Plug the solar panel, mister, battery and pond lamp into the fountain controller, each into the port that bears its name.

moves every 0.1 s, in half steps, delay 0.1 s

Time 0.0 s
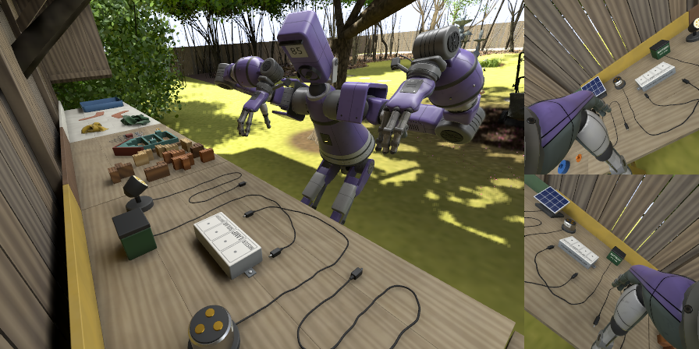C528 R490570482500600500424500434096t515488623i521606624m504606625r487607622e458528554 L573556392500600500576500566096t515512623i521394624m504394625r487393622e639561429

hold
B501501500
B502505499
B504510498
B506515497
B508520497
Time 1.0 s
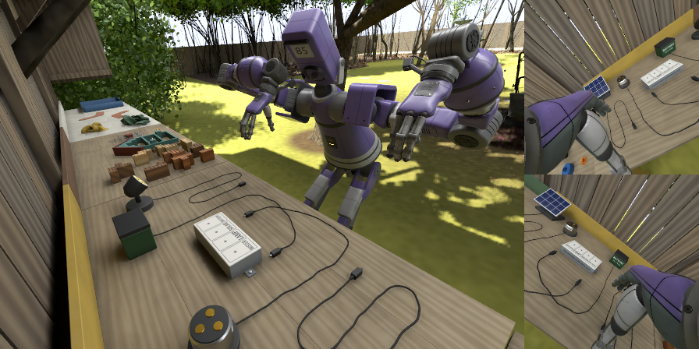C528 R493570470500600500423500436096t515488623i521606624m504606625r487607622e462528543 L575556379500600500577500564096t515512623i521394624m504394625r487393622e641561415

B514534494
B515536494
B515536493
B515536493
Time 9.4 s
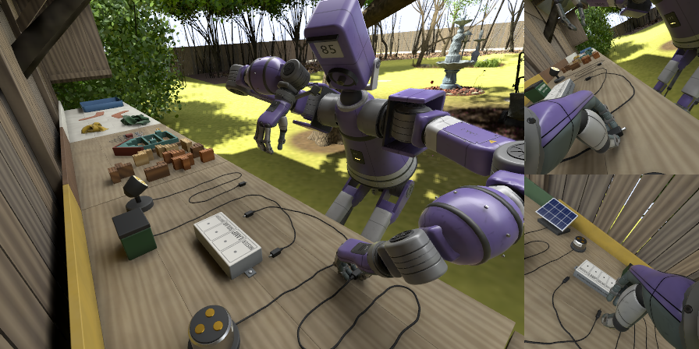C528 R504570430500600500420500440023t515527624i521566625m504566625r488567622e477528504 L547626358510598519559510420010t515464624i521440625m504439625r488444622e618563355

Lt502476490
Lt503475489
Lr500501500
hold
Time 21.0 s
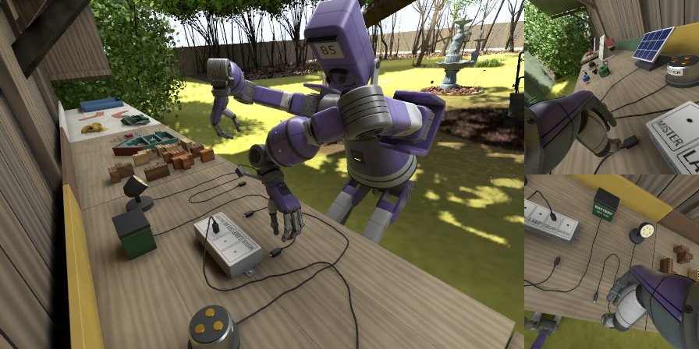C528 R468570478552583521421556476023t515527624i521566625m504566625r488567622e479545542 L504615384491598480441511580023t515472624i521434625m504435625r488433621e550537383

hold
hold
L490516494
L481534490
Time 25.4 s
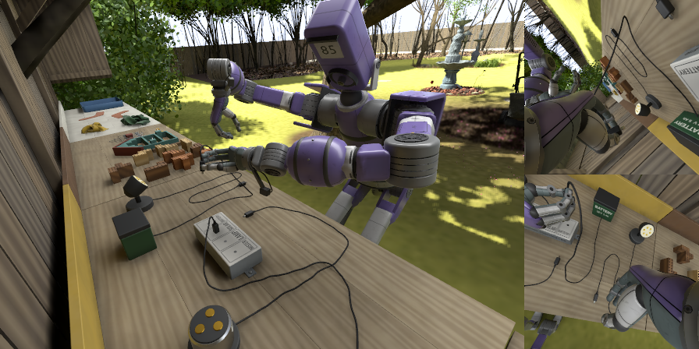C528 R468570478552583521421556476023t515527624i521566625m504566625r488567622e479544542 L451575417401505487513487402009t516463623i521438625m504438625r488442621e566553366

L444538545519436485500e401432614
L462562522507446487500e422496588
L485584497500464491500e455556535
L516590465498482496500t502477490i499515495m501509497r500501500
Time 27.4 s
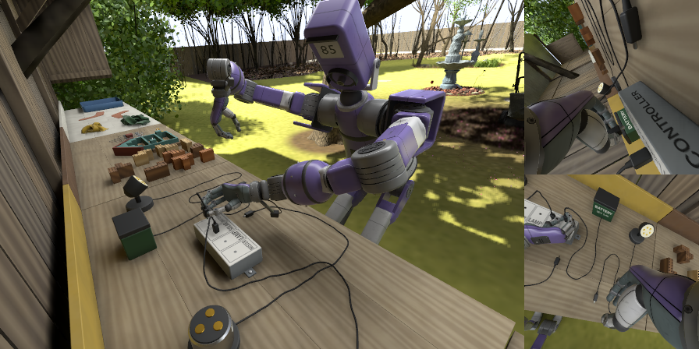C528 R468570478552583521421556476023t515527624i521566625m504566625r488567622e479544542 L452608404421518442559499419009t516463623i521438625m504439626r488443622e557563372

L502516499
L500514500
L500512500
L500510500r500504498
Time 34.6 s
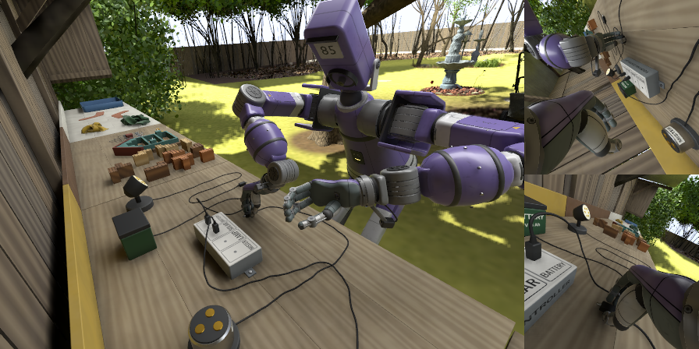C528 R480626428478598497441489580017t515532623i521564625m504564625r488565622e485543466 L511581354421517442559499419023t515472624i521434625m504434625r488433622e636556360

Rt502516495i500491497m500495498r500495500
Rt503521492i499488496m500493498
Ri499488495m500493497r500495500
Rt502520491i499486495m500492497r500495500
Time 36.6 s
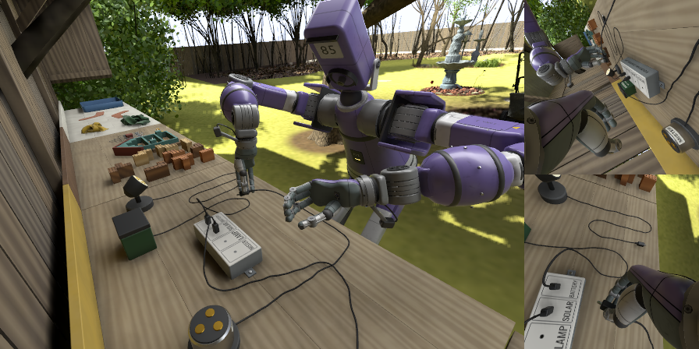C528 R478597416508579439485561578010t516536623i521561625m504561625r487556622e475536498 L511581354421517442559499419023t515472624i521434625m504434625r488433622e636556360

R491474448459536451500m500491496
R493482447464538451500e490536516
R497488445464540449500
R498494445468542451500
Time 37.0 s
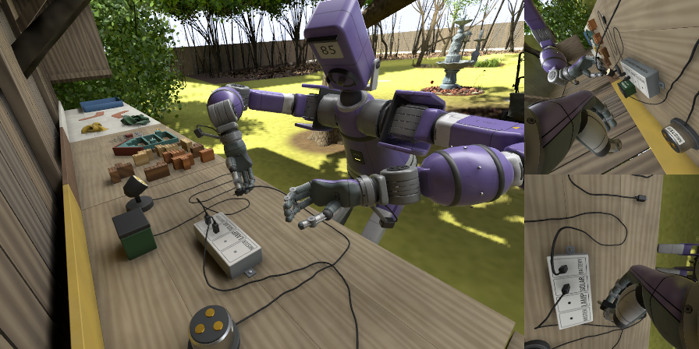C528 R477590404512552416530579553009t516537623i521561625m504561625r487556622e472544503 L511581354421517442559499419023t515472624i521434625m504434625r488433622e636556360

R499500446471544452500
R501506445471548452500
R503510449473550453500
R505514453474550455500
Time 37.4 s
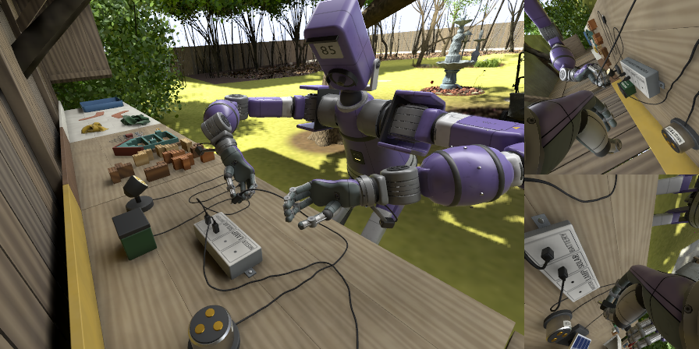C528 R476588391496529404571568517009t516537623i521561625m504561625r487556622e470554504 L511581354421517442559499419023t515472624i521434625m504434625r488433622e636556360

R505520453475554456500
R506522459478554462500
R512522462480550465500
R515522468481546467500e520404438
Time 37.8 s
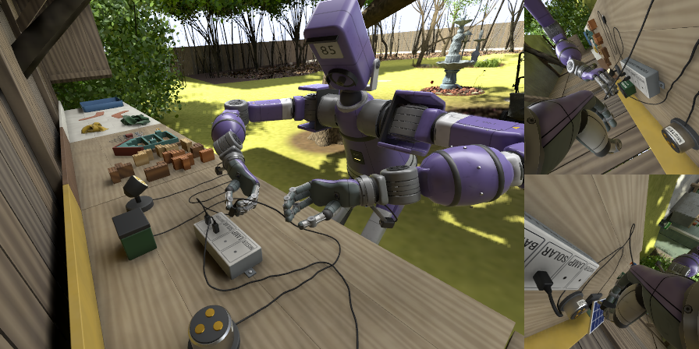C528 R474591381464518408587541474009t516537623i521561625m504561625r487556622e470557503 L511581354421517442559499419023t515472624i521434625m504434625r488433622e636556360

R510524472479550468500e529416417
R501528475481558472500e528462418
R501530479483556475500e517512433
R503532487485546481500e507542453
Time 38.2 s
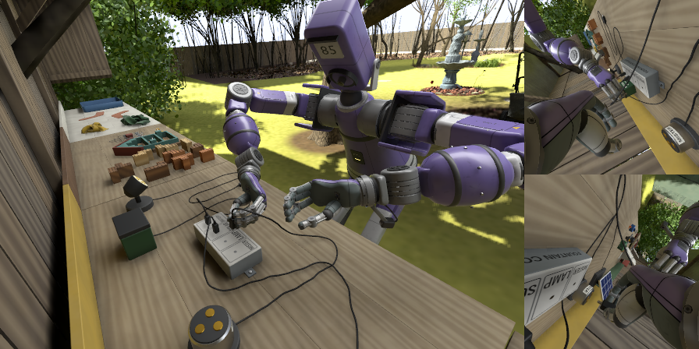C528 R475596375436517425577513437009t516537623i521561625m504561625r487556622e475543488 L511581354421517442559499419023t515472624i521434625m504434625r488433622e636556360

R505530493490530489500e504544469
R503528494495516494500t502522491i500485495m501491497e504532478
R503516496t502520492i500486495m501492497e502516490
Rt501517494i500488496m501493497
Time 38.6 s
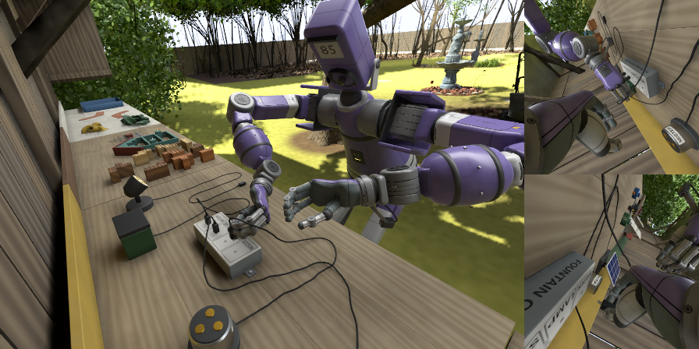C528 R475603374421519442559501419009t516537623i521561625m504561625r487556622e476550480 L511581354421517442559499419023t515472624i521434625m504434625r488433622e636556360

Ri499488496
hold
hold
R499512498502500499500
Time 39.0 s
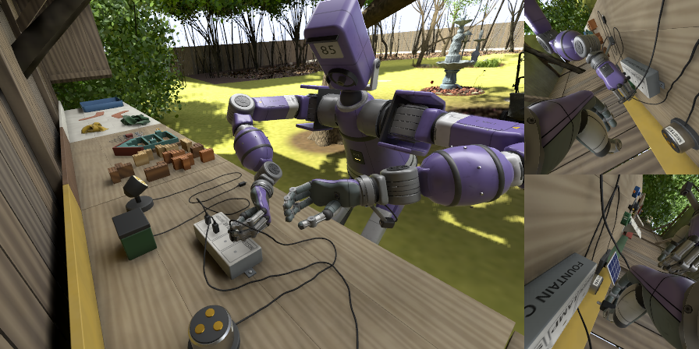C528 R475603374421519442559500419010t516536624i521561625m505561625r487556622e476551480 L511581354421517442559499419023t515472624i521434625m504434625r488433622e636556360

R499526498
R499530498501500497500
R502526499501500497500
R502520499
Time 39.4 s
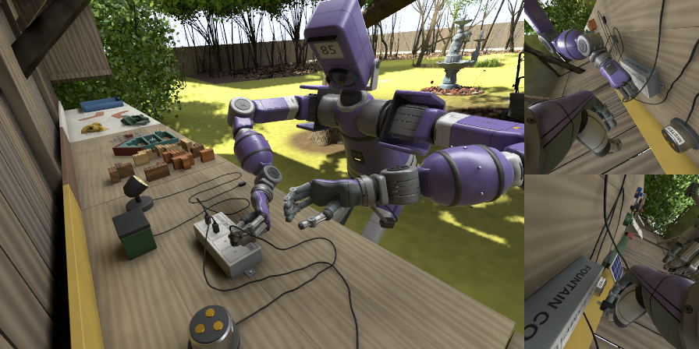C528 R475608373421521442559500419010t516536624i521561625m505561625r487556622e476555479 L511581354421517442559499419023t515472624i521434625m504434625r488433622e636556360

R500514500
R500512500
R500508500
R500506500
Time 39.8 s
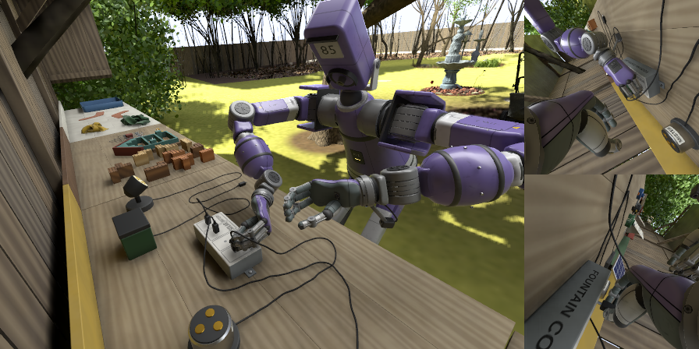C528 R475611373421521443559500419010t516536624i521561625m505561625r487556622e476557479 L511581354421517442559499419023t515472624i521434625m504434625r488433622e636556360

Rt502521492i499487495m500492497r500499500
Rt502523491i499486495m500491497
Rt503526489i499484494m500490496
Rt504531485i499481492m500489495
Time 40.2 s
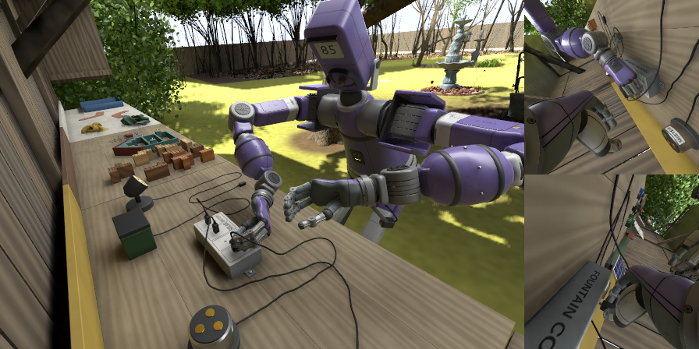C528 R475611373421521442559500419009t515536624i521560625m504561626r487556622e476558479 L511581354421517442559499419023t515472624i521434625m504434625r488433622e636556360

Rt506541476i499474488m501485493
R500506500t506542475m501484493r500498500
R500512500i499473487
R499518503t506542474r501492497e501504497
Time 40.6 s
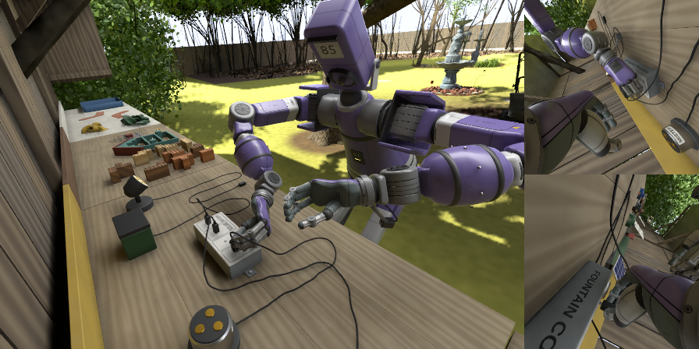C528 R475612373421521443559500419008t515537623i520560625m505561626r487556622e476558479 L511581354421517442559499419023t515472624i521434625m504434625r488433622e636556360

R499524503502500499500
R499528503
R497528504
R496532505t507543474i498472487m500483492r502492497
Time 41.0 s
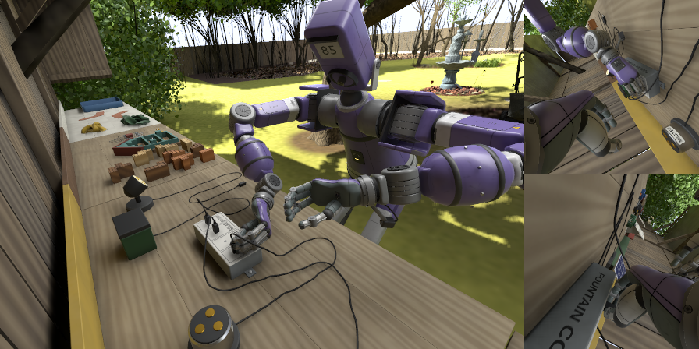C528 R475613373421520442559500419008t515537623i521560625m505560626r487555622e477559478 L511581354421517442559499419023t515472624i521434625m504434625r488433622e636556360

R496532505
R496532505
hold
hold
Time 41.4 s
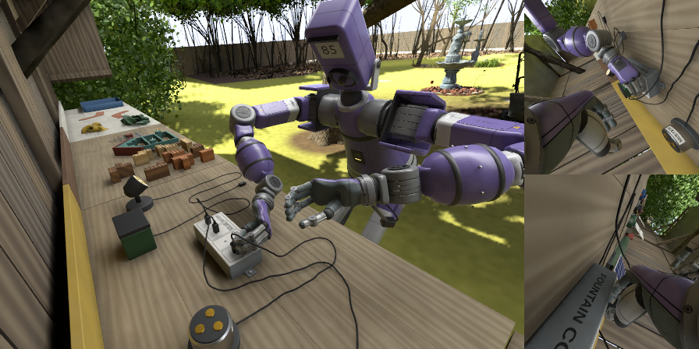C528 R475614373421519442559500419008t513537623i521560626m502560626r487555623e477560478 L511581354421517442559499419023t515472624i521434625m504434625r488433622e636556360

R496520502t509543475
R496512502t507533484i499479491m503487494r501496497
R498504501t504510496i500494497m502497497r500504499
R502494504t502493500i501504499m501505499r500509499
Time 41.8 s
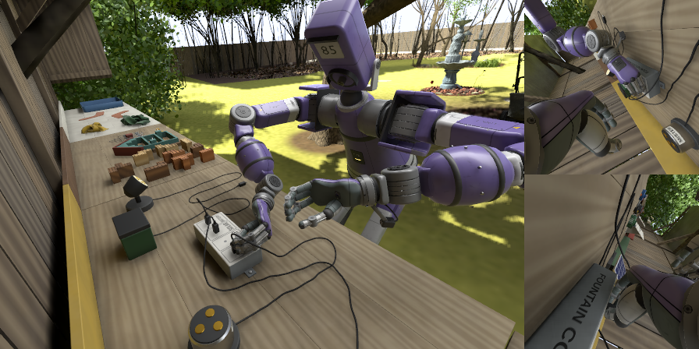C528 R475614374421520442559500419009t513537623i519560626m503560626r487556622e476559478 L511581354421517442559499419023t515472624i521434625m504434625r488433622e636556360

R523482522t502490501i501505500m501506499r500507499e497476508
R544470542500498496500t501489501i501504500r500508500e493466522
R542456555502488479500t500494501r500504500
R526450559508478458500t500499500i500501500
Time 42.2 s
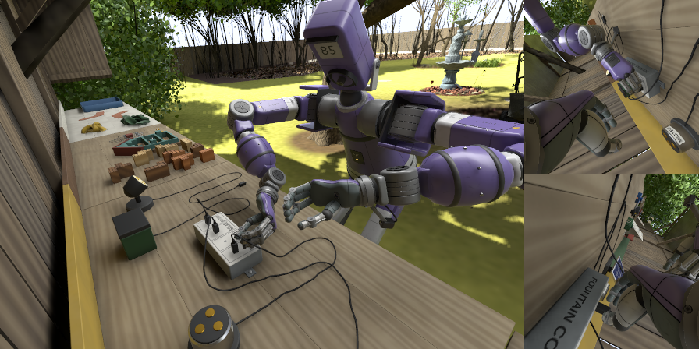C528 R480610378422522442559500420022t515529624i521565625m504566625r487564621e476555481 L511581354421517442559499419023t515472624i521434625m504434625r488433622e636556360

R513444565508472442500m500499500
R504446572508470437500t500501500i500499500
R495446586508472437500
R487452597509476439500
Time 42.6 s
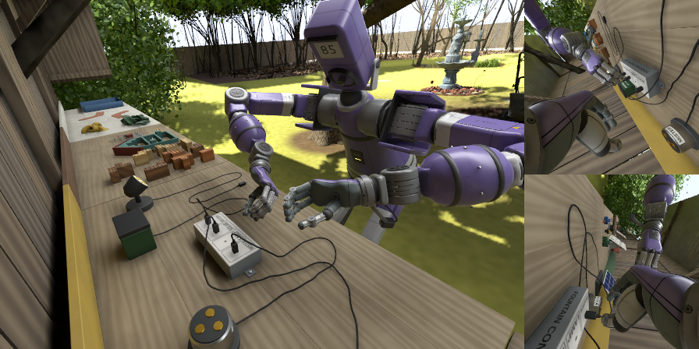C528 R485600392448551432570479431024t515527624i521566625m504566625r487567621e471548506 L511581354421517442559499419023t515472624i521434625m504434625r488433622e636556360

R481458607509480444500
R474464615509486448500
R470476617510492454500
R467486619510496459500
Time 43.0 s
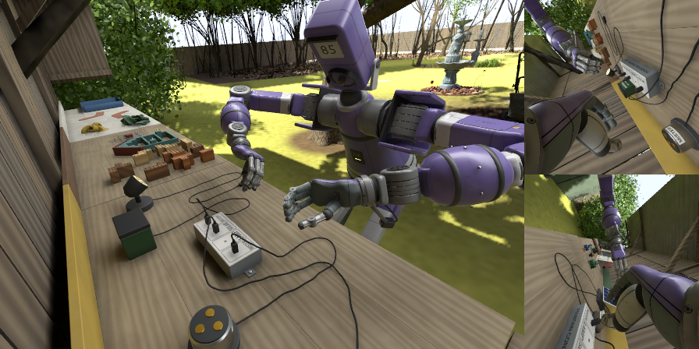C528 R482591415484570431565454439023t515528624i521566625m504566625r487567621e474550533 L511581354421517442559499419023t515472624i521434625m504434625r488433622e636556360

R464494622513500464500
R466504621513502469500e546530584
R464516622516502474500
R462526619521502480500
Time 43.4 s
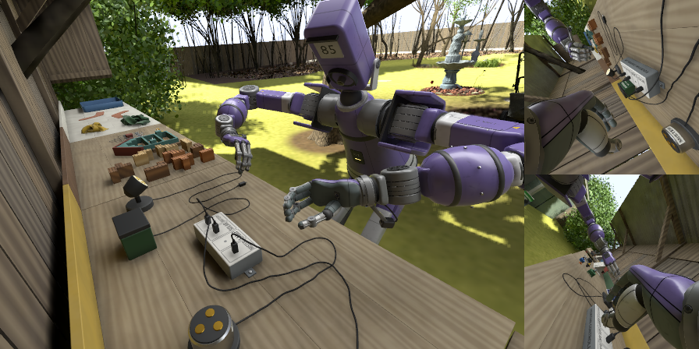C528 R476590441505577436551443435023t515528624i521566625m504566625r487567621e484553554 L511581354421517442559499419023t515472624i521434625m504434625r488433622e636556360

R464536613527498486500
R464546604536492491500
R468554586549484495500
R474556563560478498500
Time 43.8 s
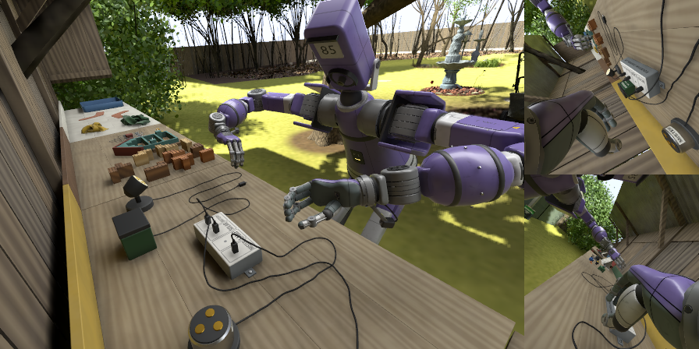C528 R469598466514587452546451426023t515528624i521565625m504566625r487567621e491558563 L511581354421517442559499419023t515472624i521434625m504434625r488433622e636556360

R483554540559478501500
R489546522552482500500
R493542513538490499500
R495540507522496495500
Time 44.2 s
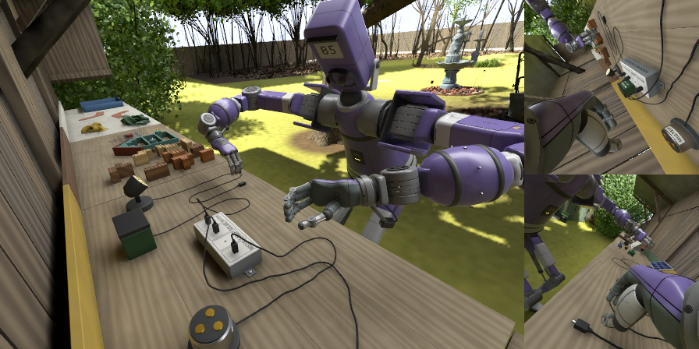C528 R466609477519598493558482420023t515528624i521565625m504566625r487567621e484554554 L511581354421517442559499419023t515472624i521434625m504434625r488433622e636556360

R497524504
hold
R500500500501500502500
hold
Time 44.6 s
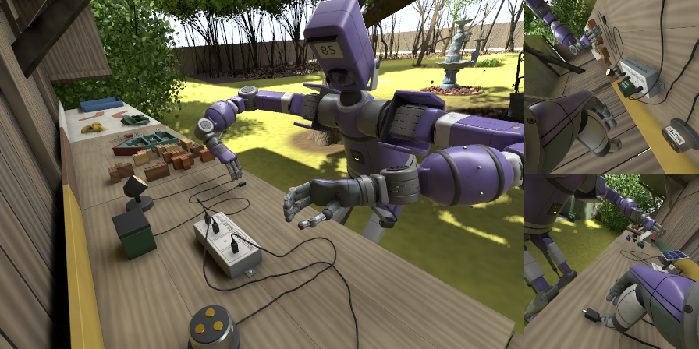C528 R465615479522598503559489420023t515528624i521565625m504566625r487567621e481553550 L511581354421517442559499419023t515472624i521434625m504434625r488433622e636556360

hold
R508516507
R517532511
R518540513
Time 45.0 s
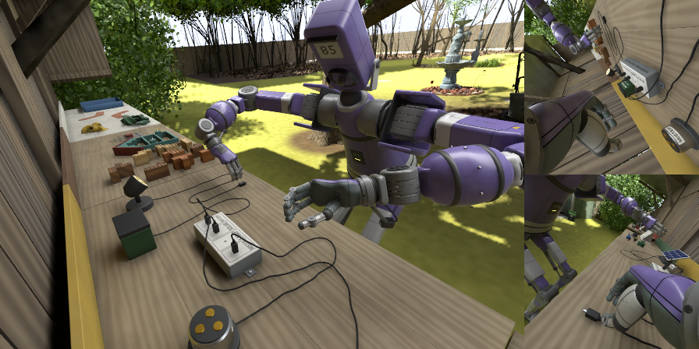C528 R466616479521598503559490420023t515528624i521565625m504566625r487567621e482554550 L511581354421517442559499419023t515472624i521434625m504434625r488433622e636556360

R515540512t500502500i500498500m500498500r500498500
R509536509t500504499m500499500
R505528504t501512497i499493498m500497499
Rt500502500i500499500m499500500
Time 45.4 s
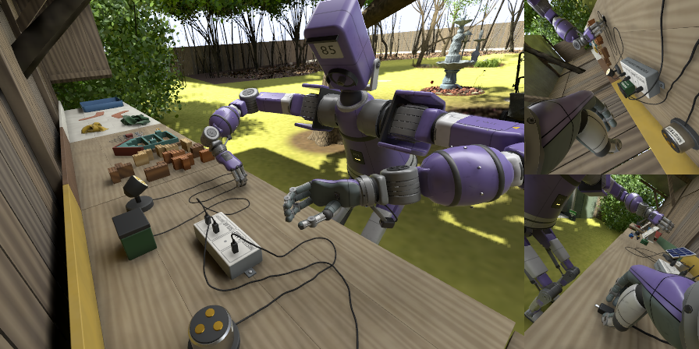C528 R469625482521598503559490420020t515529624i521564625m504564625r487565621e483556552 L511581354421517442559499419023t515472624i521434625m504434625r488433622e636556360

R500504500t500508498i500495498m500498499
Rt501513496i500492498m500496499r500495500
Rt502521492i499487496m500494498
R500500500t502520492i499487496m500494498
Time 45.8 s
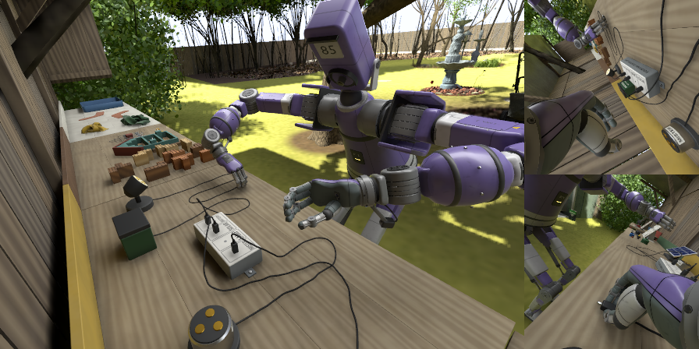C528 R469626482521598503559490420011t515535623i521561624m504563624r487564621e483557552 L511581354421517442559499419023t515472624i521434625m504434625r488433622e636556360

Rt502521492i499485495m500493498r500497500
Rm501492498r500497500
Rt503521491i499484494
Rr500498500
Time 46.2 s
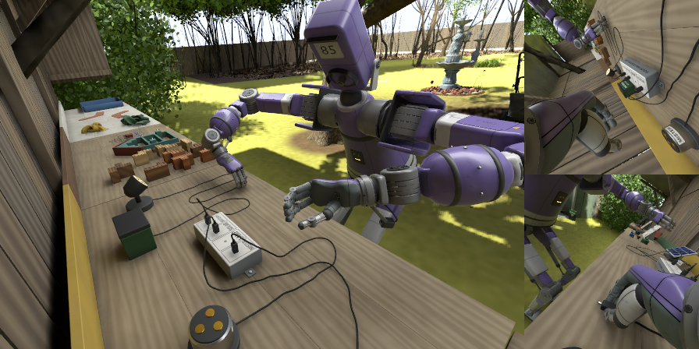C528 R469626482521598503559490420010t515537623i521561625m504562625r487559621e483557552 L511581354421517442559499419023t515472624i521434625m504434625r488433622e636556360

R500496500t503523490m500492497r500498500
R501472497496498502500
R500444491490494507500
R503424480475488522500
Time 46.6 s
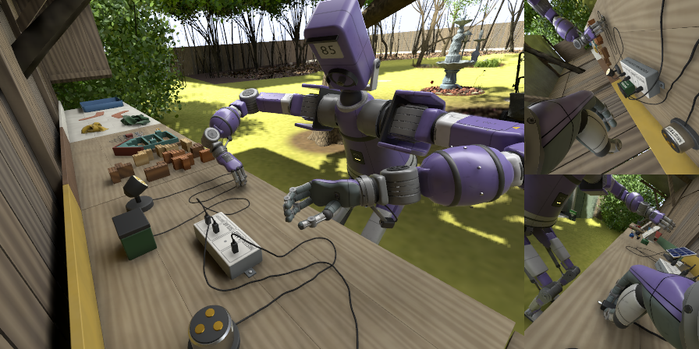C528 R469624482521598502559489420009t516537623i520561625m504561625r487557622e483557553 L511581354421517442559499419023t515472624i521434625m504434625r488433622e636556360

R505418470461484534500
R504420455454482537500
R505426439450484539500
R503434422449486537500
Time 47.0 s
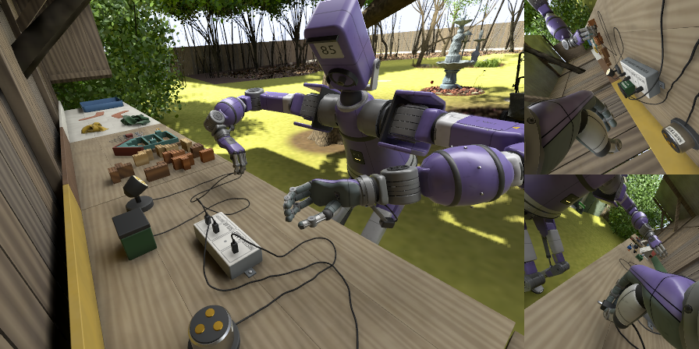C528 R469607474500598478571484431009t516537623i520561625m504561625r487557622e488556560 L511581354421517442559499419023t515472624i521434625m504434625r488433622e636556360

R501448414452488534500
R501456401454492533500
R500464394457496529500
R500474387458500528500
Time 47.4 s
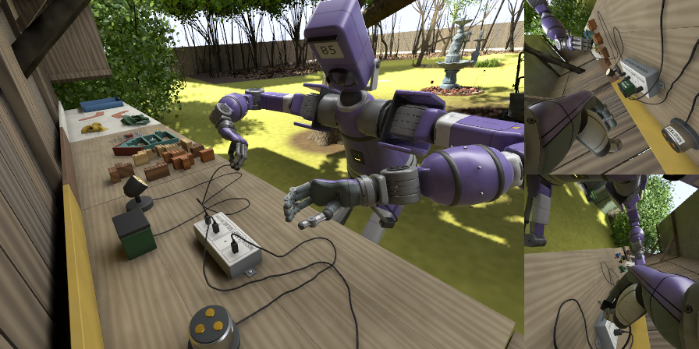C528 R468593454478580444581483444009t516537623i520561625m504561625r487556622e487555558 L511581354421517442559499419023t515472624i521434625m504434625r488433622e636556360

R499484381462504526500
R500492378465508525500e457498430
R500500378470512525500
R501508376474518524500
